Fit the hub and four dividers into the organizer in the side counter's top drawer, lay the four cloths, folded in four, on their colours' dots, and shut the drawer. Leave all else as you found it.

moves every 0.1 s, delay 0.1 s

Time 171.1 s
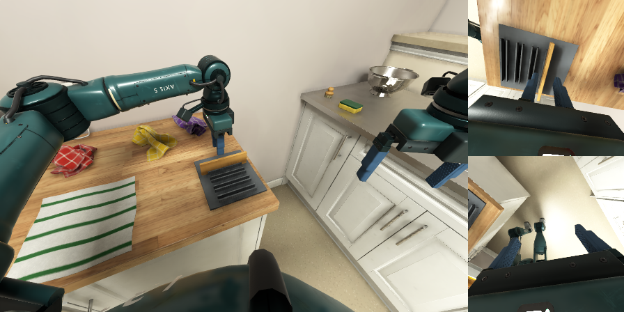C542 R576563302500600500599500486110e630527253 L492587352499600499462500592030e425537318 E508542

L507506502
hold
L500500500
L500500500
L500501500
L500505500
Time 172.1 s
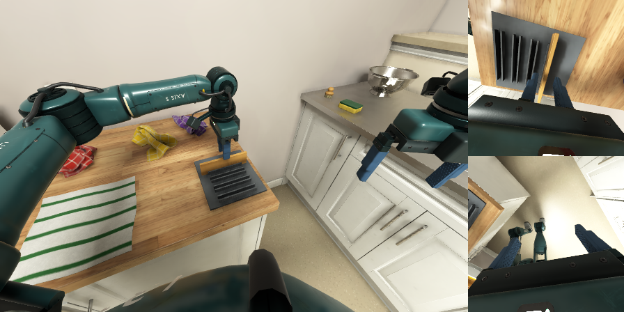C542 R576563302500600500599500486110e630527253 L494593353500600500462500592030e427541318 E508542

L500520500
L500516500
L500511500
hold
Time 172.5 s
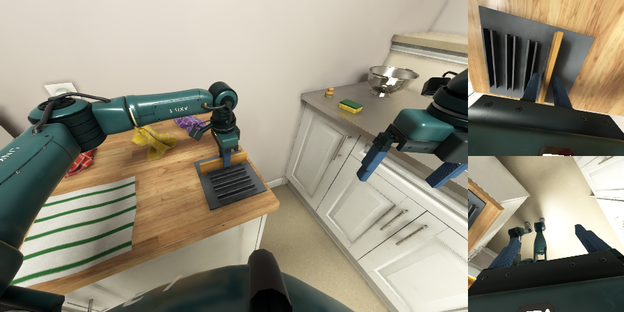C542 R576563302500600500599500486110e630527253 L494600353500600500463500593027e427544318 E508542

L500502500
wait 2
L499500500500500500473
hold
L500500500
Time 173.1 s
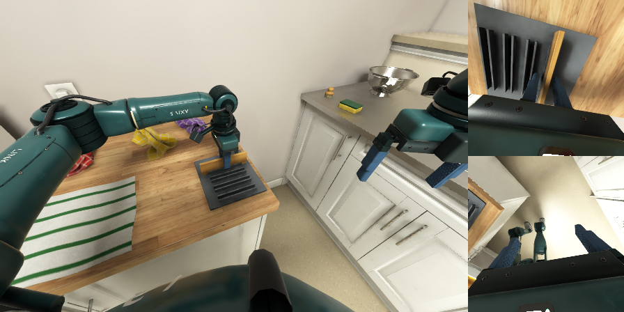C542 R576563302500600500599500486110e630527253 L494602353500600500463500593027e427545318 E508542

hold
hold
hold
hold
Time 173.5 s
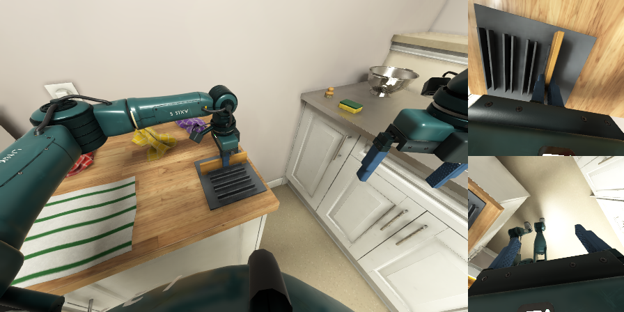C542 R576563302500600500599500486110e630527253 L494602353500600500463500593007e427545318 E508542

hold
L500490500
L500478500
L500466501
L499460501
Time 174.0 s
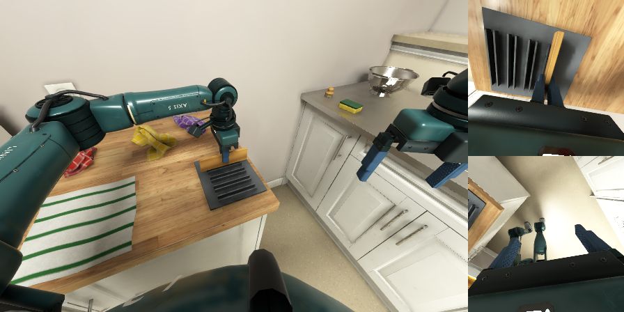C542 R576563302500600500599500486110e630527253 L494594353500600500463500593007e427541318 E508542

L494463502500504500500
L488472503500508500500
L480480506500512500500
L475485507500515500500
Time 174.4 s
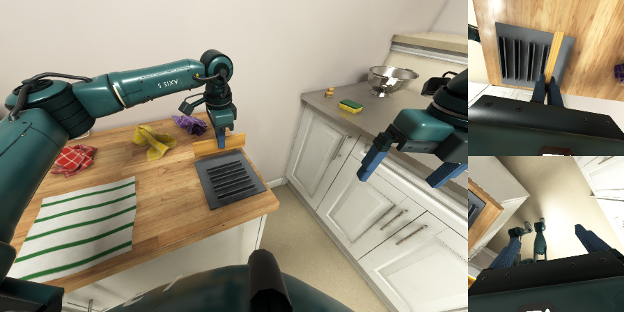C542 R576563302500600500599500486110e630527253 L489581354500600500473500596007e424535317 E508542

L473488508500517500500
L473489507500517501500
L475491503499516501500
L477493498499516500500
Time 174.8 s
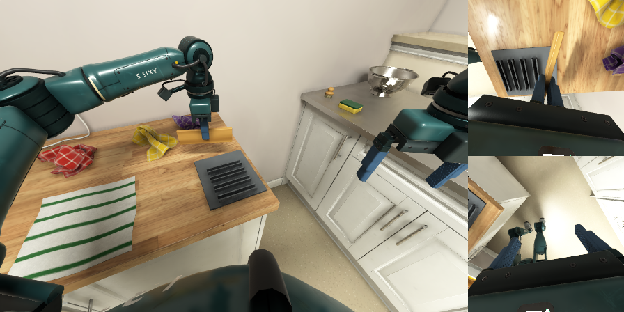C542 R576563302500600500599500486110e630527253 L479577357500600500494500600007e418534315 E508542

L479497493500517500500
L480499490500517500500
L481499488500517500500
L482499488499516500500
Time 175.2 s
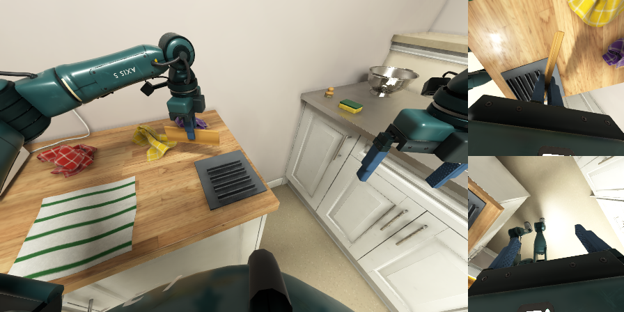C542 R576563302500600500599500486110e630527253 L471575354500600500519500598007e410534312 E508542

L481500488499517501500
L481500488500517501500
L481499488500517500500
L481499488499516500500
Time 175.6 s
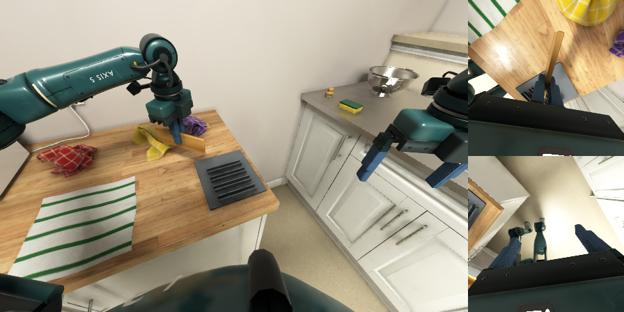C542 R576563302500600500599500486110e630527253 L462575348500600500546500589007e400535306 E508542

L481499488499516500500
L482499489500516500500e483498486
L481499488500517500500
L482499488500516501500
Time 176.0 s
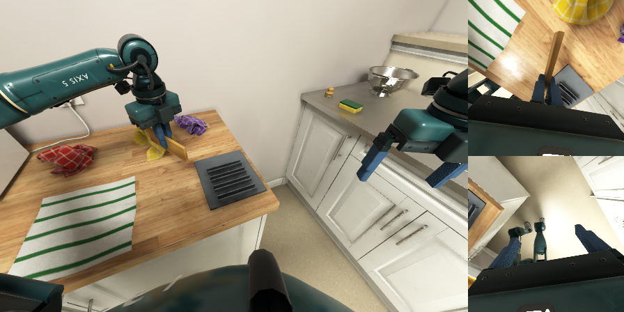C542 R576563302500600500599500486110e630527253 L453575343500600500566500575007e393534300 E508542

L486500491499513501500
L490500494499509500500
L495500497
L498500499500501500500
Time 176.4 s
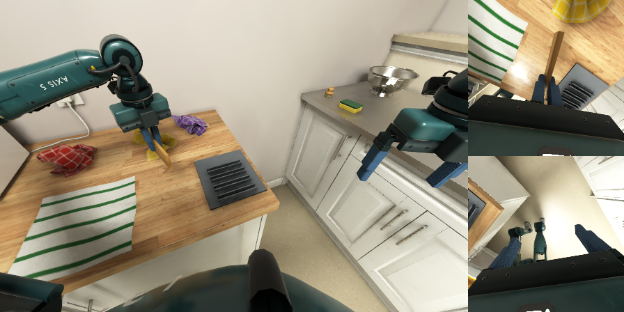C542 R576563302500600500599500486110e630527253 L449575340500600500576500565007e389535296 E508542

hold
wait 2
B500500504
B500500511
B500500520
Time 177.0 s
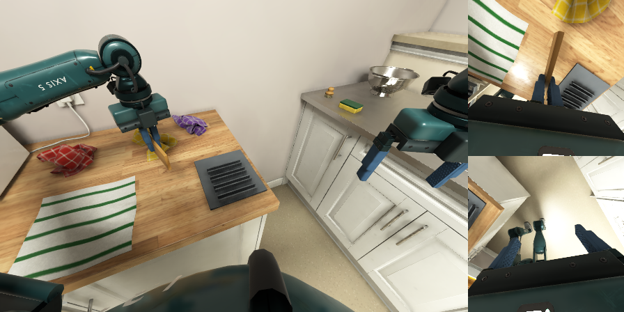C542 R576563302500600500599500486110e629527254 L449575340500600500576500565007e389535296 E508542

B500500528
B500500537
B500500544
B500500550
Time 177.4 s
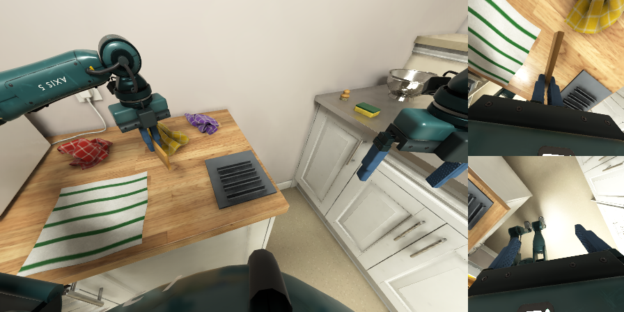C542 R576563302500600500599500486110e630527253 L449575340500600500576500565007e389535296 E508542

B500500557
B500500563
B500500568
B500500572
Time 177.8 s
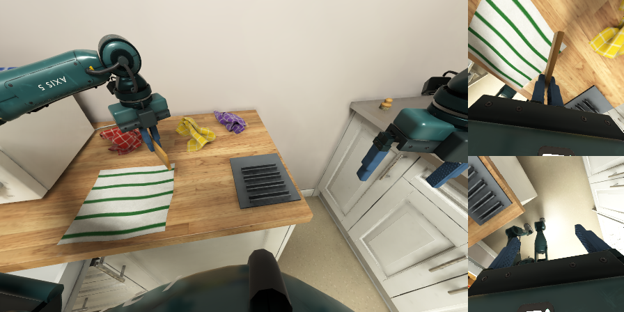C542 R576563302500600500599500486110e629527257 L449575340500600500576500565007e387535294 E508542

B500500577
B500500581
B500500583
B500500585
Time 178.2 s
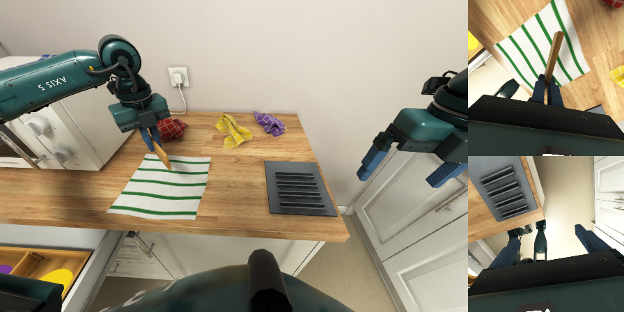C542 R576563302500600500599500486110e629527258 L449575340500600500576500565007e387535293 E508542

B500500584
B500500585
B500500584
B500500581
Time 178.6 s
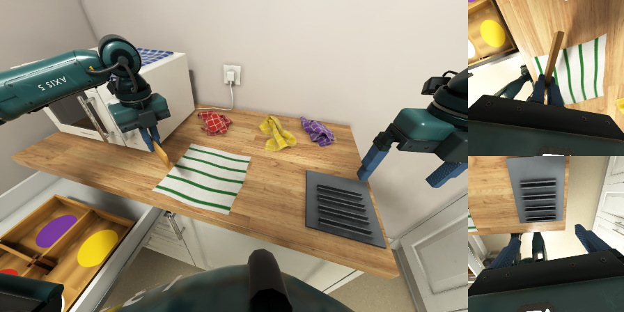C542 R576563302500600500599500486110e630527253 L449575340500600500576500565007e389535296 E508542

B500500578
B500500575
B500500571
B500500566
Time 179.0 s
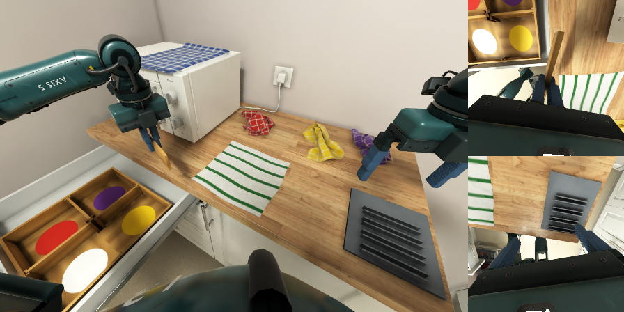C542 R576563302500600500599500486110e630527253 L449575340500600500576500565007e389535296 E508542

B500500562
B500500555
B500500548
B500500541
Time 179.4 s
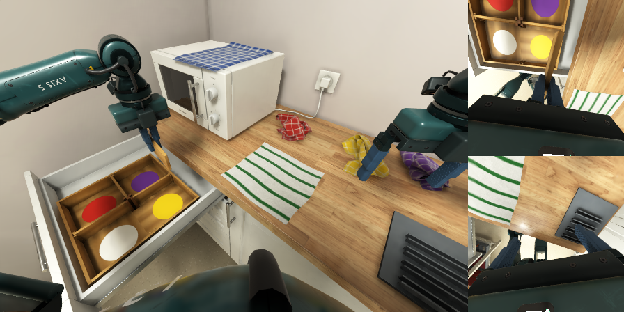C542 R576563302500600500599500486110e629527256 L449575340500600500576500565007e388535295 E508542

B500500534
B500500525
B500500517
B500500509
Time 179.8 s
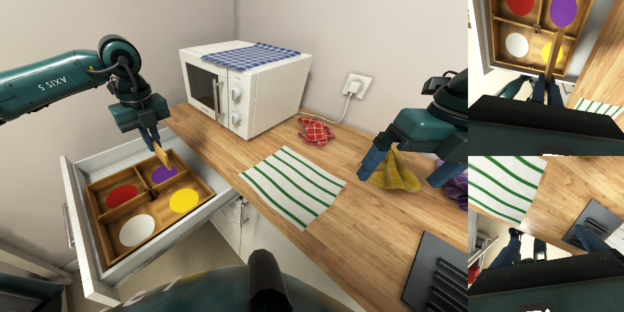C542 R576563302501600500599500486110e630527253 L449575340500600500576500565007e389535296 E508542

hold
hold
L500501500
L498509498
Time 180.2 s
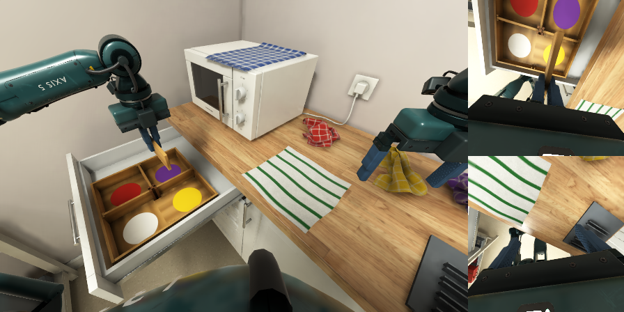C542 R576563302500600500599500486110e630527253 L449575340500600500576500565007e389535296 E508542

L495520496
L491531493500501500500
L490538492
L489541492500501500500
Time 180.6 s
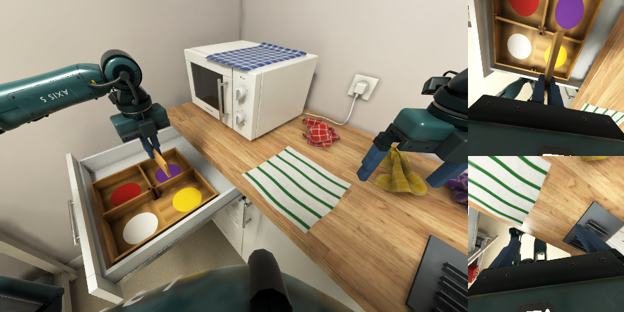C542 R576563302500600500599500486110e630527253 L446585338500600500576500565007e386540293 E508542

L489541492500501500500
L491542492
L493542493
L494542495500501500500
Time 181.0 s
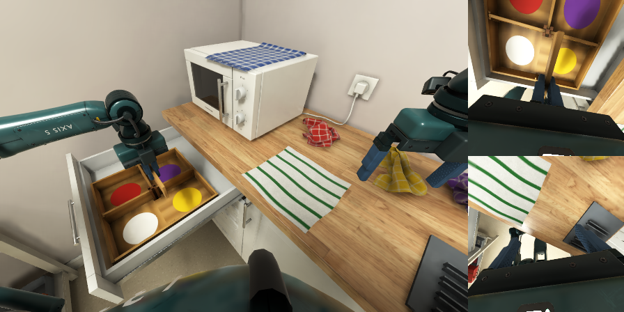C542 R576563302500600500599500486110e630527253 L443600336500600500577500564007e383544289 E508542

L496542497
L497534498
L498523499e500502500
L499511499
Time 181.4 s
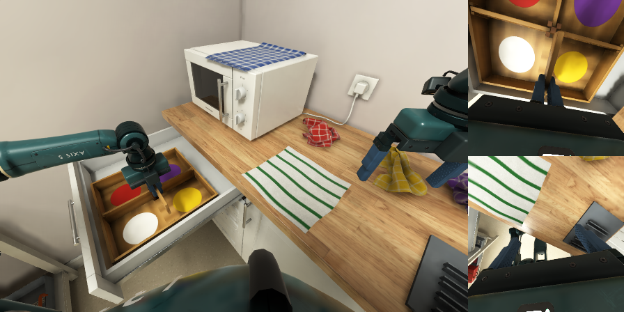C542 R576563302500600500599500486110e630527253 L440619334500600500577500564007e383549288 E508542

L500503500
hold
hold
L500500499
L500501499500500499500
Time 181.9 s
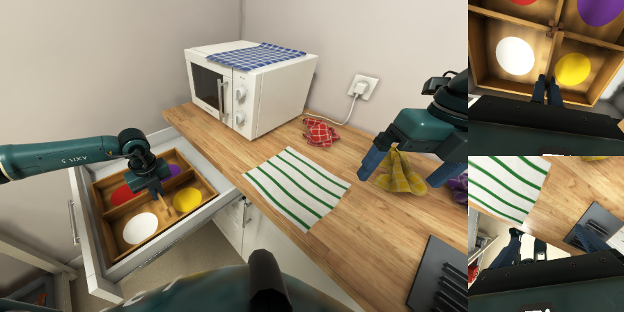C542 R576563302500600500599500486110e630527253 L440621334500600500577500564007e383549288 E508542

L499502498
L498502498
L499501499499500500500
hold
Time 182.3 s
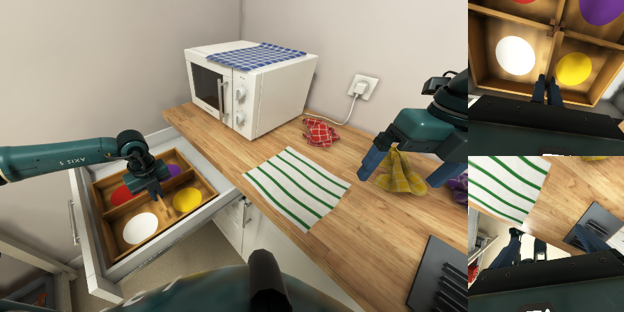C542 R576563302500600500599500486110e630527253 L440621333501600500577500564007e382549287 E508542

hold
L500500500
hold
L500503500
L500505500
L500506500
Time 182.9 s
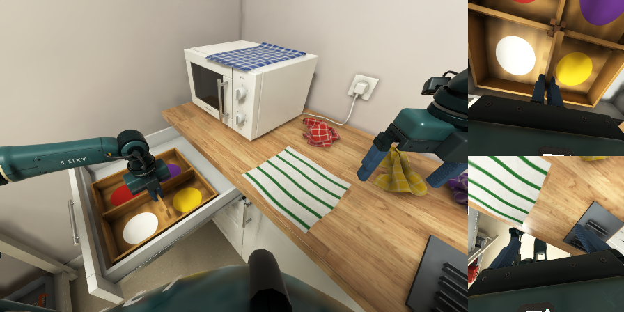C542 R576563302500600500599500486110e630527253 L440622333501600499577500564007e382550288 E508542

L500505500
L500506500
L500506500
L500506500
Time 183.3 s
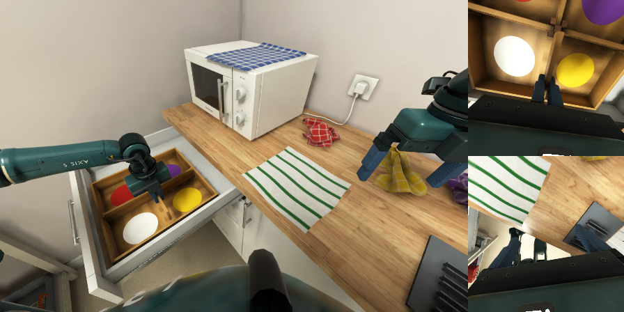C542 R576563302500600500599500486110e630527253 L440625333501600499577500564007e383550288 E508542

L500505500
L500505500
L500506500
L500506500
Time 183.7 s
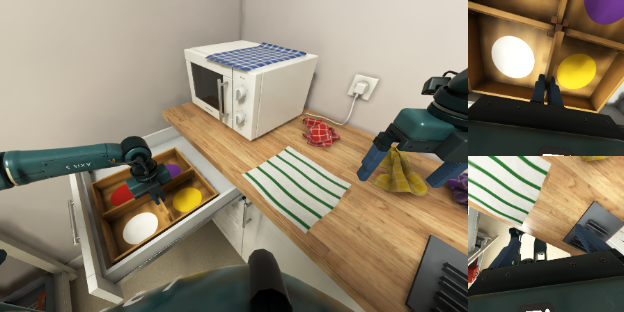C542 R576563302500600500599500486110e630527253 L440627333501600499577500564007e383551288 E508542

L500506500
L500506500
L500506500
L500505500
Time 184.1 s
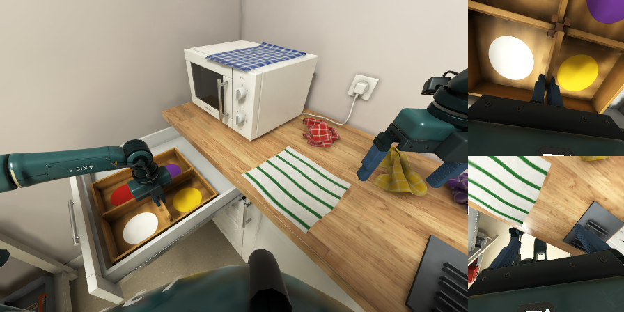C542 R576563302500600500599500486110e630527253 L440629333501600499577500564007e383552288 E508542

L500505500
L500506499
L500506499
L500506500
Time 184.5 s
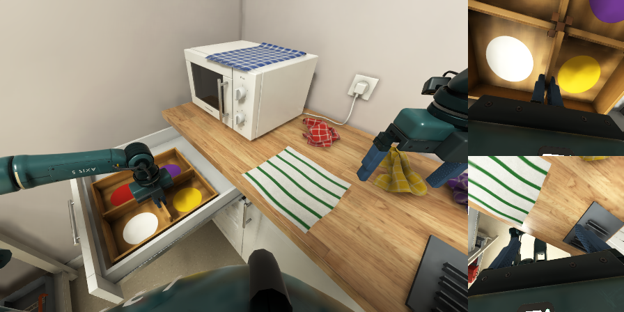C542 R576563302500600500599500486110e630527253 L440632333501600499577500564007e384553289 E508542

L501506500
L501505500
L500505500
L500506500
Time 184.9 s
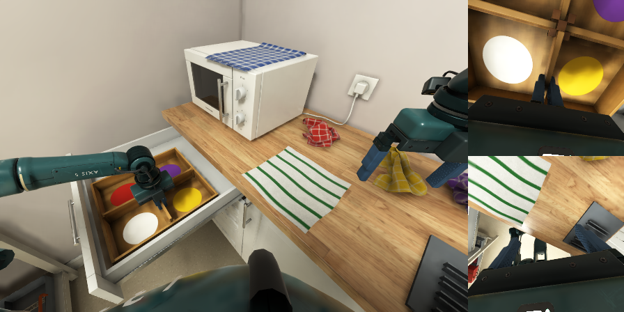C542 R576563302500600500599500486110e630527253 L440634333501600499577500564007e384554289 E508542

L500506500
L500506500
L500505500
L500505500
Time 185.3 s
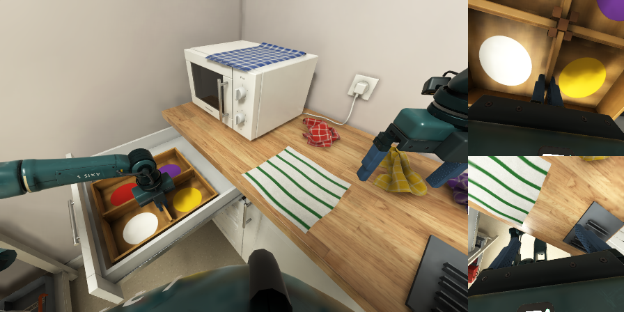C542 R576563302500600500599500486110e630527253 L440637333501600499577500564007e385555289 E508542

L500506500
L500506500
L500506500
L500500500
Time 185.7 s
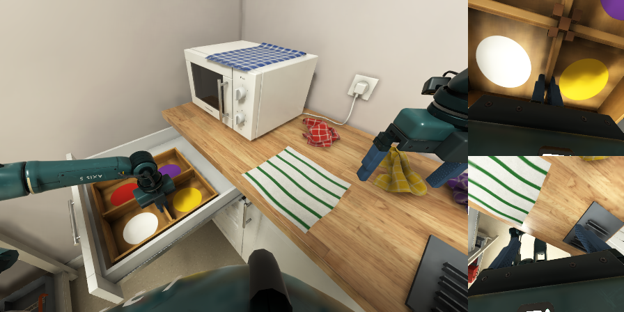C542 R576563302500600500599500486110e630527254 L440639334501600499577500564007e385556290 E508542

hold
hold
hold
hold
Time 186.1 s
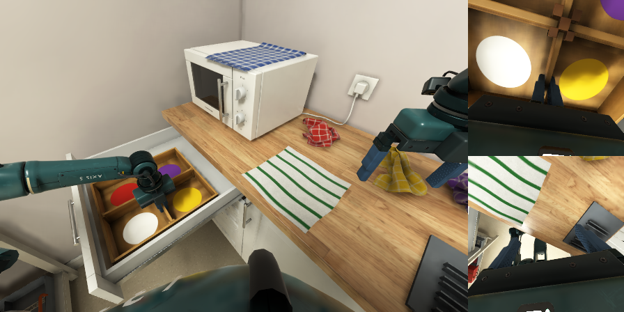C542 R576563302500600500599500486110e630527253 L440639333501600499577500564007e385556290 E508542

hold
L500500499500500500523
hold
hold
hold
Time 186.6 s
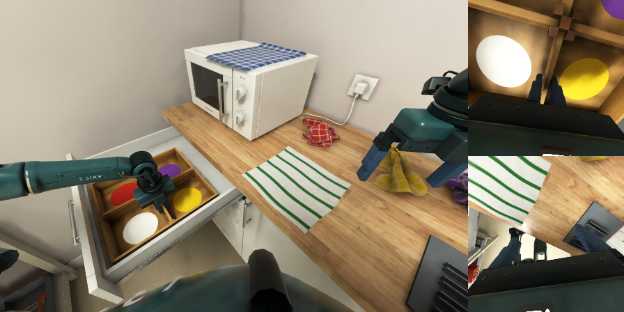C542 R576563302500600500599500486110e630527253 L440639333501600499577500564020e385556290 E508542

hold
hold
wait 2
L500490500
L500478501
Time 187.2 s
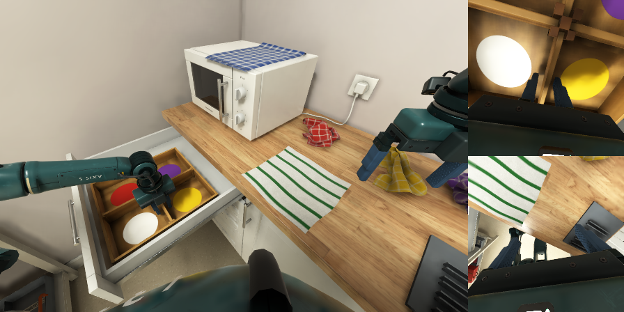C542 R576563302500600500599500486110e630527253 L440637333501600499577500564030e385555289 E508542

L500466501
L501459500
L502456500500502500500
L504455501500504500506
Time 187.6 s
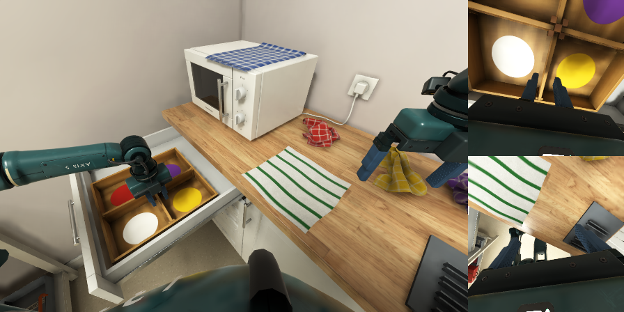C542 R576563302500600500599500486110e630527253 L440621333501600500578500563030e382550287 E508542

L508456502500506500500
L510456502500508500509
L511457502500510500500
L511459502500511500500
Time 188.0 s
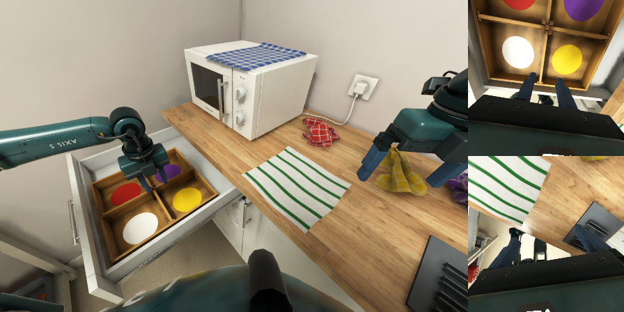C542 R576563302500600500599500486110e630527253 L444602334501600500584499554040e383545289 E508542

L511468501500513501500e506488509
L510477501500515501504e505489508
L510481500500517500500
L510481501500517500500
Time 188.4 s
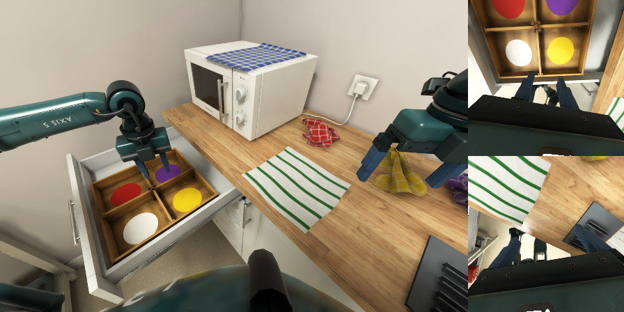C542 R576563302500600500599500486110e630527253 L448591334500600500593500537044e385541292 E508542

L509480501500517500500
L510481501500517500505
L510481500499517500500
L510481500499516500500
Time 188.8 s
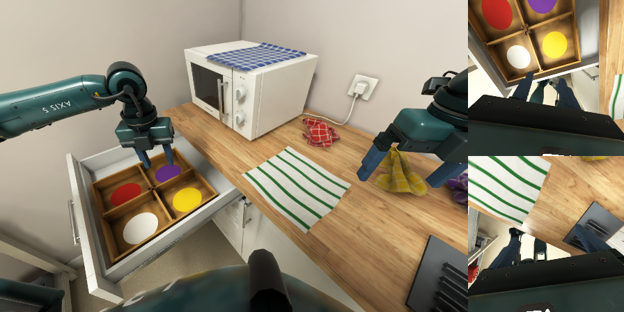C542 R576563302500600500599500486110e630527253 L453582334501600500600499509049e388538295 E508542

L507485500500513500500
L505490500500509500500
L503495500500505500500
hold
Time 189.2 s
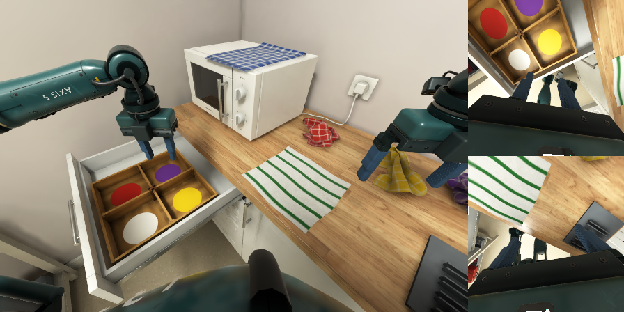C542 R576563302500600500599500486110e630527253 L455577334501600500600499495049e390537297 E508542

hold
hold
B500500497
B502502487
L500500500 B503504473
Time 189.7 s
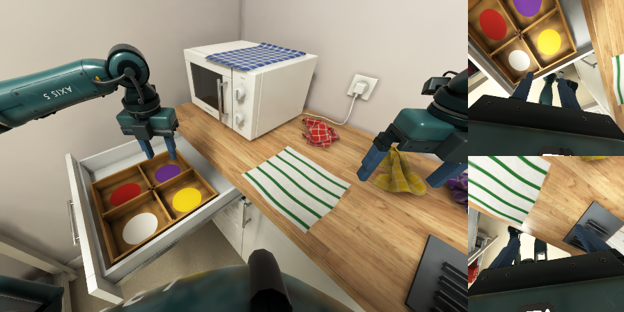C542 R576563302500600500599500486110e630527254 L455577334501600500600499495049e390537297 E508542

B505506459
B507508448
B508509439
B509510431
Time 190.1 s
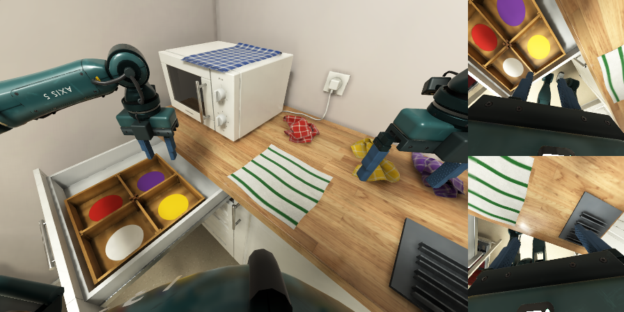C542 R576563302500600500599500486110e630527253 L455577334501600500600499495049e390537297 E508542

B510510425
B510511425
B509511426
B509510430
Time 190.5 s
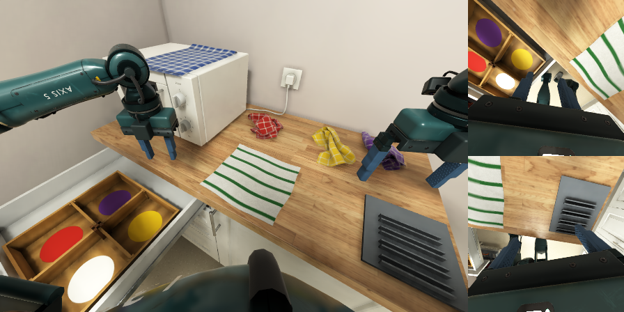C542 R576563302500600500599500486110e630527253 L455577334500600500600500495049e390537297 E508542

B508509436
B507508446
B506506457
B504504469
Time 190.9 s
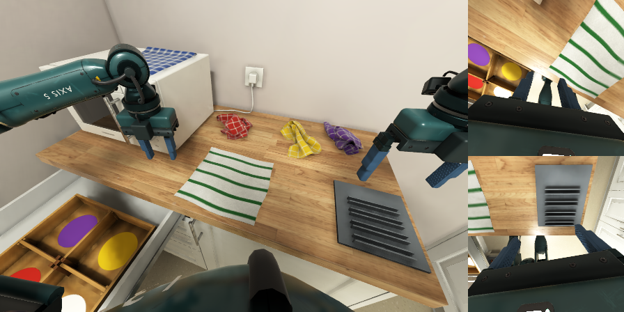C542 R576563302500600500599500486110e630527253 L455577334500600500600500495049e390537297 E508542

B502502483
hold
hold
hold
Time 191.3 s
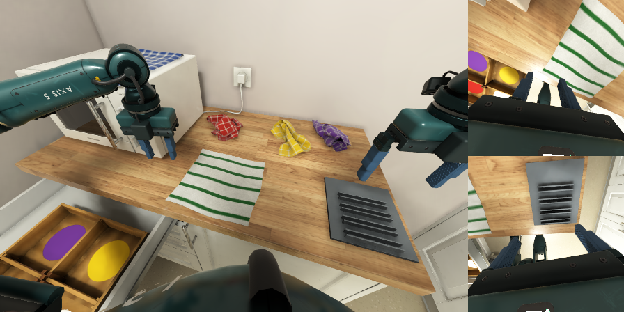C542 R576563302500600500599500486110e630527253 L455577334500600500600500495049e390537297 E508542

hold
hold
R493504507500501500496 L503502505500501500500
R486508515500501500488 L507505510500502500500
R479512523500502500500 L512509516500504500500
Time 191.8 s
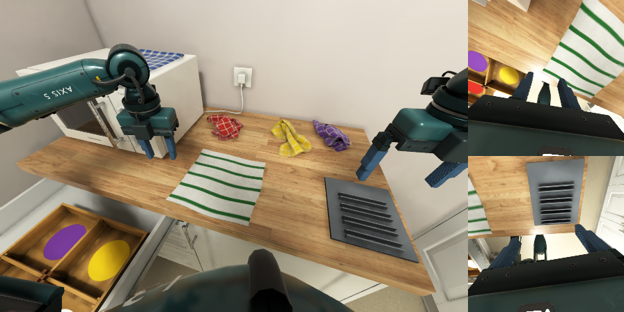C542 R575564304500600501599500486110e629527255 L455577335501600500600499494049e390537298 E508542

R475514528500503500489 L514510519500505500500
R472515530500503500500 L515510521500505500500
R472515531500502500492 L515510521500505500497
R472515531500502501500 L515510521500505500500
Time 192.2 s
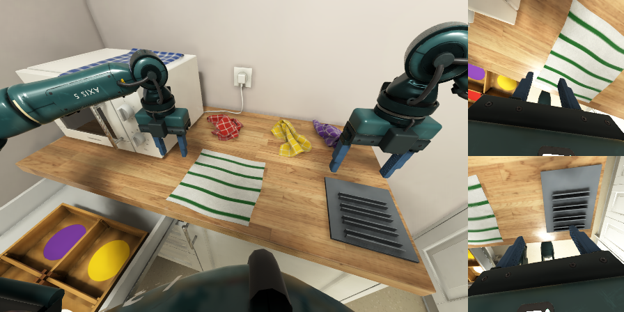C542 R564570316501600500598499482086e620526272 L462582343500600499599499487049e399539305 E508542

R471515531501503501492e475501530 L515510521501505500500
R472516530501503500500e474501528 L515511521501505500500
R471516530501503500492e472502527 L515511521500505500500
R472515530500503501500 L515510520500505500500
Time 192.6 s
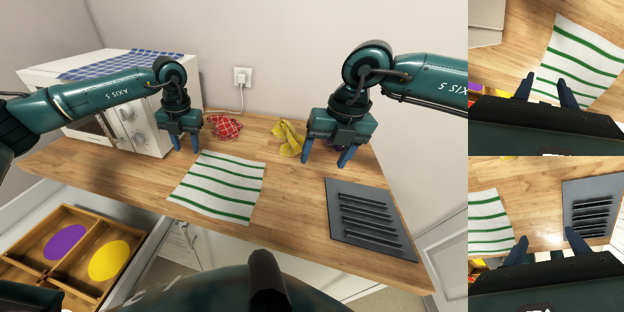C542 R553576328501600500598499478074e611527281 L467586351500600500598500481046e405540309 E508542

R472515531500503500492 L515510521501505500500
R472515531501503500500 L513511521501505500500
R471515531501503500492 L511512521500504500500
R472515531 L508514522500503500500
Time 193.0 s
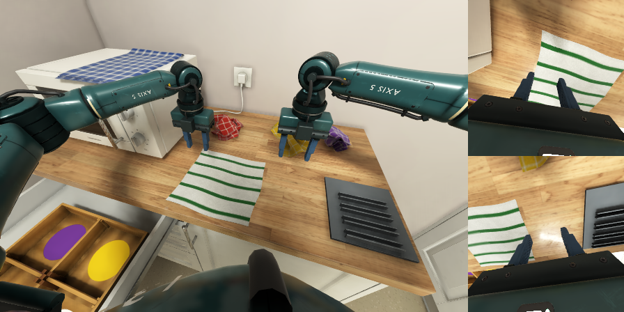C542 R541583341500600499597499474058e598529292 L474590360500600500596500473046e414541314 E508542

R472517530501502501500 L506515522500502500500
R474522527501503501500 L505515523501502500500
R476527524500503500496 L505515522501502500500
R477530522501502500500 L504517519500502500500
